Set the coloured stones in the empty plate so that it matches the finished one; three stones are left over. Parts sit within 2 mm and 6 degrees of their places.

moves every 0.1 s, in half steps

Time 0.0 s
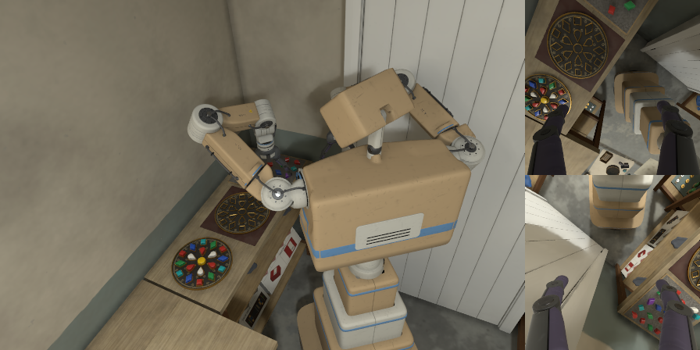C542 R550753547500600500401500483126t500426646i500574647e597664524 L481738511500600500598500517126t500575646i500426647e443651477

R504498498 L502498498
B500500502
B500499506
L504496498 B501499511
B501498517
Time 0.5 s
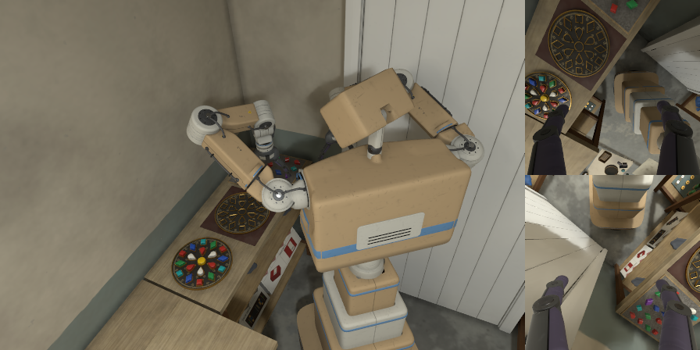C542 R548753547500600500402500481126t500426646i500574647e596664525 L480738510500600500598500519126t500575646i500426647e442651475

B501498523
B502497529
B502497534
B502496540
B503496545
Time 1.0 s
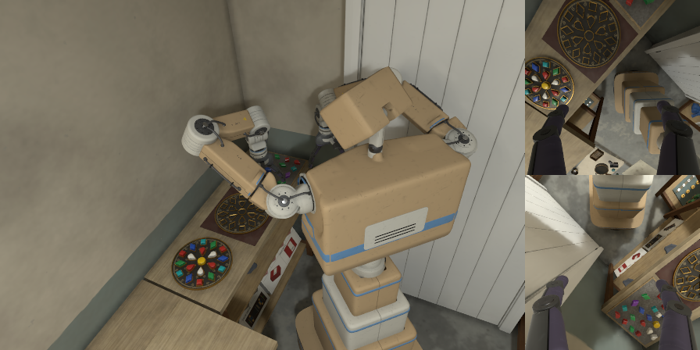C542 R538753547500600500404500470126t500426646i500574647e588664529 L475738502500600500595500530126t500575646i500426647e441651463

B503495551
B503495556
B504494559
B504494564
B504494568
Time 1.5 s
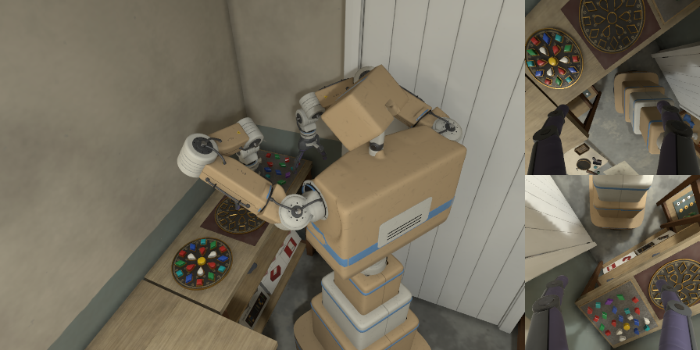C542 R518753542500600500414500449126t500426646i500574647e573664536 L467738484500600500586500551126t500575646i500426647e442651441

B504494572
B505493575
B505492579
B505492582
B505492584
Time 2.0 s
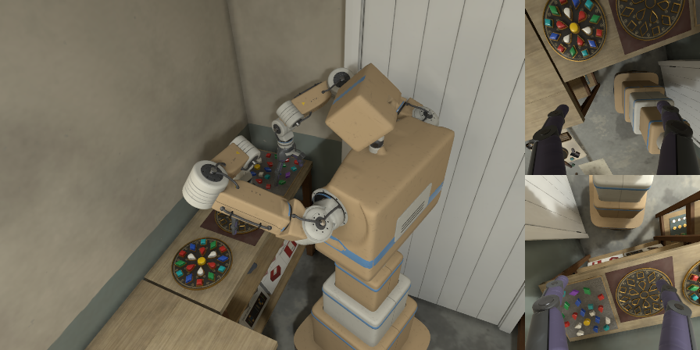C542 R496753530500600500431500427126t500426646i500574647e551664539 L463738460500600500568500573126t500575646i500426647e451651412

B506492586
B506492587
B506492587
B505492590
B505492588
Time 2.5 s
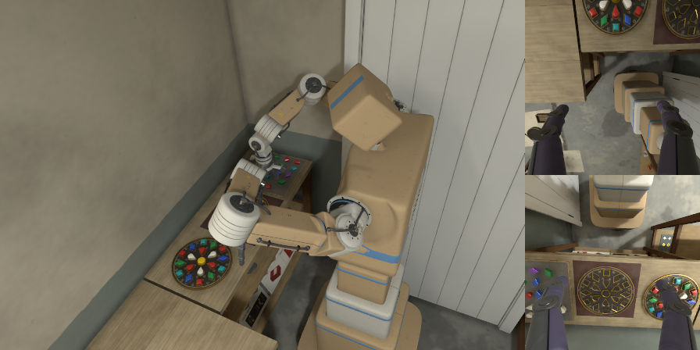C542 R476753509500600500458500409126t500426646i500574647e525664535 L467738432500600500542500591126t500575646i500426647e470651383

R504496500 B506492590
B506492589
B506492589
B505492587
B505492586
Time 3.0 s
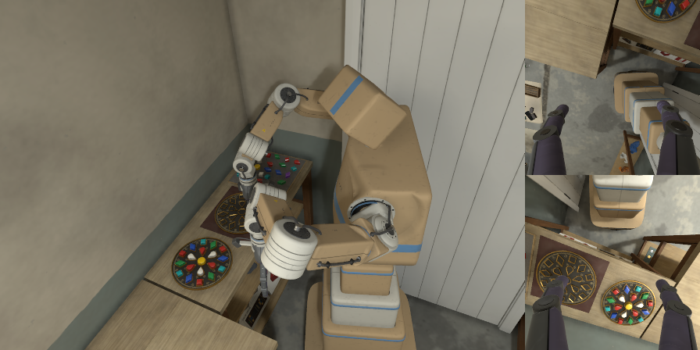C542 R464753483500600500489500401126t500426646i500574647e502664523 L479738407500600500511500599126t500575646i500426647e499651361

B505492582
B505492582
B505493578
B505493574
B504493570
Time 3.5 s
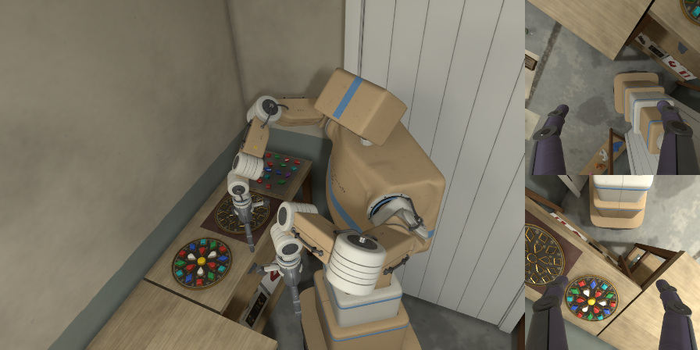C542 R460753457500600500518500402126t500426646i500574647e485664506 L497738389500600500482500598126t500575646i500426647e529651351

B504494568
B504494565
B504494558
B503495554
B503495550
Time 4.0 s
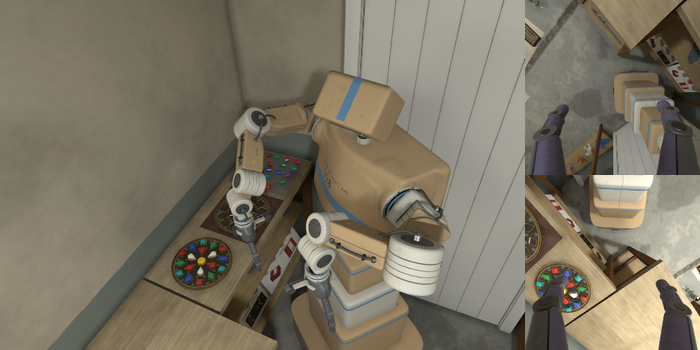C542 R463753438500600500539500408126t500426646i500574647e476664490 L513738379500600500461500592126t500575646i500426647e553651349

B503496544
B502496540
B502497534
B502497529
B501498522
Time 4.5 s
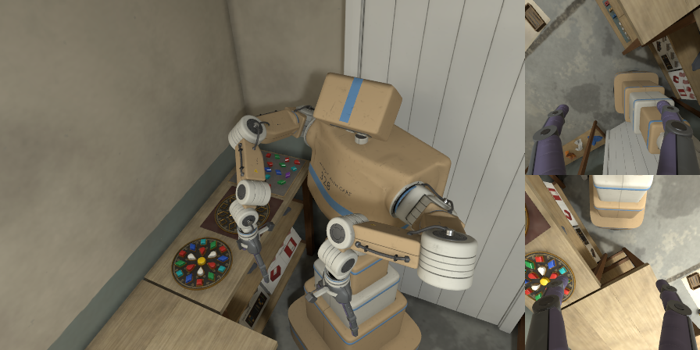C542 R466753427500600500550500414126t500426646i500574647e472664480 L524738375500600500449500586126t500575646i500426647e568651350

B501498517
B501499511
B500500505
hold
hold
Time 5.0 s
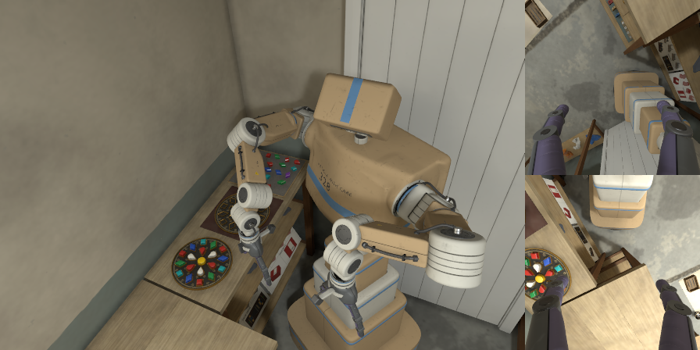C542 R467753424500600500553500415126t500426646i500574647e471664477 L526738374500600500447500585126t500575646i500426647e572651351

hold
hold
R500494504 L500494504e495506494
R502482504e494508497 L502482504e492516483
R502466502e487506495 L502466504e487518475
R502454504e489496493 L500454502e485510475
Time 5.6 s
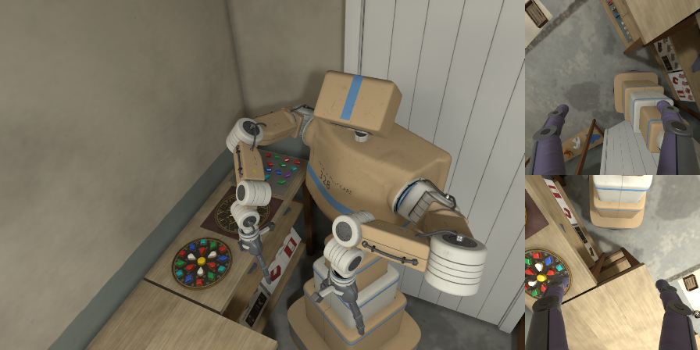C542 R467750424500600500553500415126t500426646i500574647e470665477 L526735375500600500447500585126t500575646i500426647e572653348

R500448504e495486492 L500448502e486492485
R501450506e497484492 L500450504e491474495
R503460506e499486492 L501458506e494468499
R503478506e501490494 L500476504e494478499
hold
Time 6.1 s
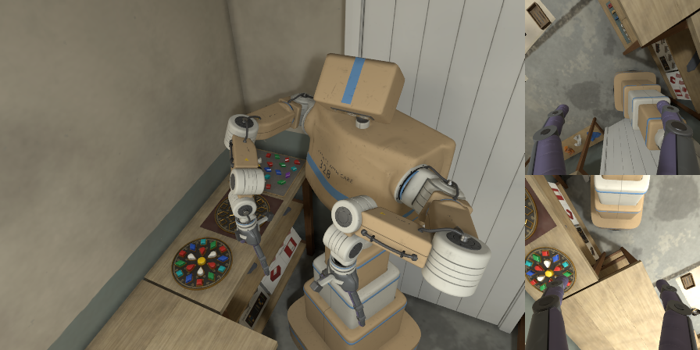C542 R467739424500600500553500415126t500426646i500574647e468660476 L526724374500600500447500585126t500575646i500426647e570647346

hold
hold
hold
R501498508t500501500i500499500
R492512523499498506500t500512500i500488500e483498516
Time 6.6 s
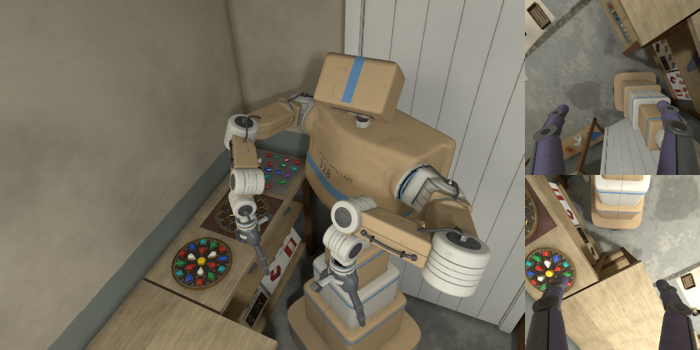C542 R467739424500600500553500415126t500426646i500574647e468660477 L526725374500600500447500585126t500575646i500426647e570647346

R482528542499494510500e469490535
R471546567497492514500t500511499i500489499e459490548
R466558584498492516500t500507499i500490499e456490559
R463564594496490519500t500506500i500489500e456504559
R463564592496490519500t500505500i500490500
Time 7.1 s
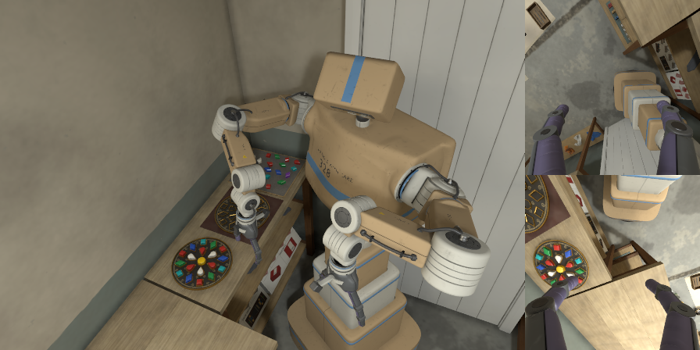C542 R459752441487599498558506419097t500442646i500556646e457659490 L526724374500600500447500585126t500575646i500426647e570647346

R463564590498492518500t500506500i500495500
R463566590498492518500t500507500i500496500
R461566592496490519500t500500501i500494500
R461564592494490517500t500509501i500477499
R461566592494490519500t500502500i500499500e469558575
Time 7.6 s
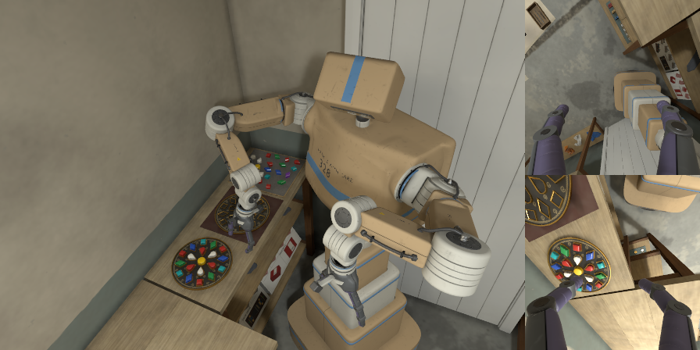C542 R448770464471596492563513424079t500448647i500544647e447669506 L526724374500600500447500585126t500575646i500426647e570647346

R463564588494492519500t500504499i500499500e477574589
R461566590494490519500t500499499i500511500e482590618
R461564588494490517500i500507500e496586637
R466558582492490519500t500499500e514574637
R469550571492492519500e525560630
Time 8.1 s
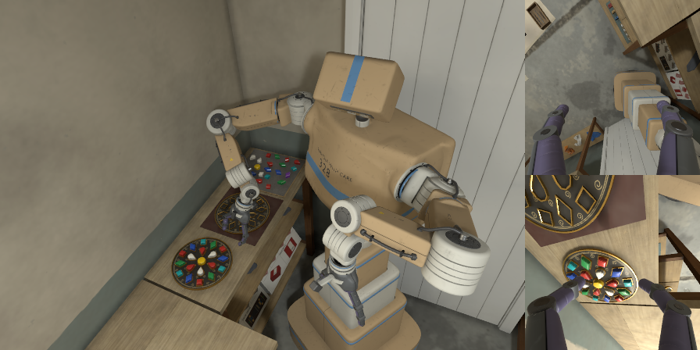C542 R439786484460590485567518428079t500451646i500547647e444689536 L526724375500600500447500585126t500575646i500426647e570647346

R477534553494494517500e529544604
R483520534495494513500e525528572
R491508515
R498500502496498502500
hold
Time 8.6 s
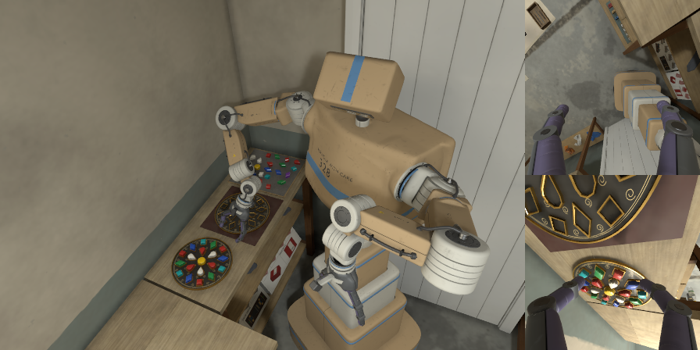C542 R434793495451585480568522430081t500451646i500548647e449696552 L526724375500600500447500585126t500575646i500426647e570647346

hold
hold
Re512518517
Re526536534
Re532542537
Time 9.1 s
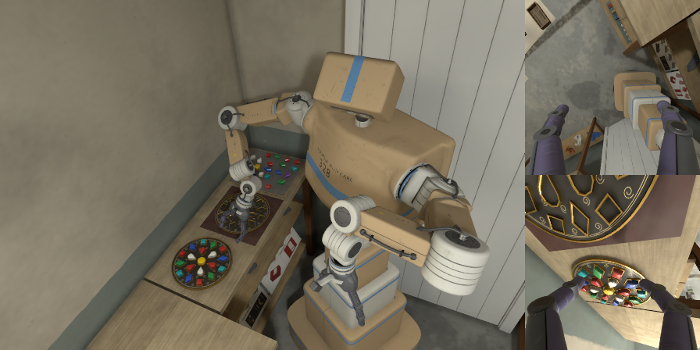C542 R434793494452585479568522430081t500451646i500548647e452699556 L526724375500600500447500585126t500575646i500426647e570647346

Re531540533
Re533540529
Re535540527
Re534538523
Re534538519
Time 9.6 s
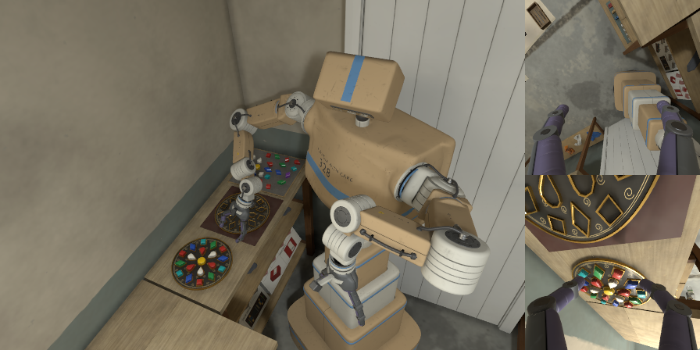C542 R434793495452585479568522430081t500451646i500548647e461709564 L526724375500600500447500585126t500575646i500426647e570647346

Re536538516
Re540542514
Re543544512
Re547544509
Re551546505
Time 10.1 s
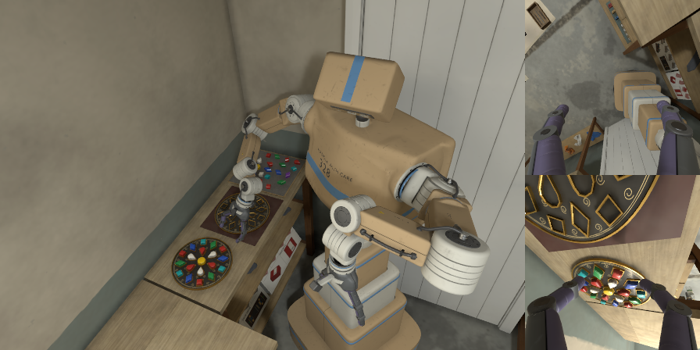C542 R434793495452585479568522430081t500451646i500548647e471720568 L526724375500600500447500585126t500575646i500426647e570647346

Re556550500
Re560552496
R500494500e563550490
Re567550483
Re570550477
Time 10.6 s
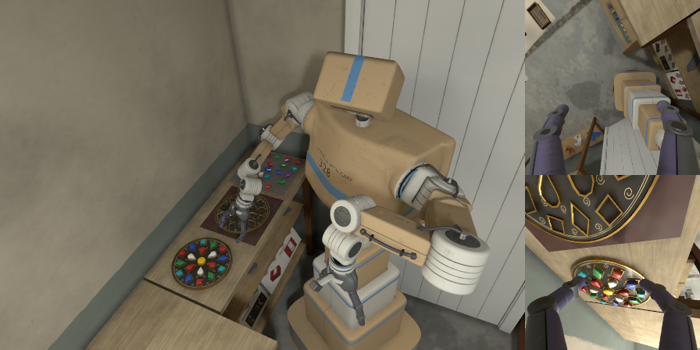C542 R434793494452585479569521430081t500451646i500548647e488733567 L526724375500600500447500585126t500575646i500426647e570647346

Re571548469
Re573546463
Re557534466
hold
hold
